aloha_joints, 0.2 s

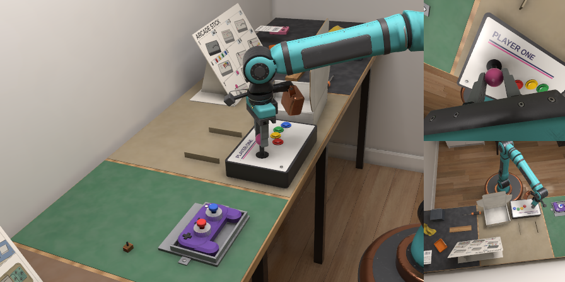R joints -41 -4 104 0 80 162, 481 360 960, 0 0 -100, 85 -52 0, 32. Base. Camera -313 1335 1680, 62 -61 -49, -73 -68 -8
[-0.711, -0.071, 1.817, -0.005, 1.393, 2.833, 0.29, 0.000, 0.000, 0.000]

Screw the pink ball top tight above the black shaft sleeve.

[-0.710, -0.070, 1.817, -0.005, 1.392, 2.882, 0.25, 0.000, 0.000, 0.000]
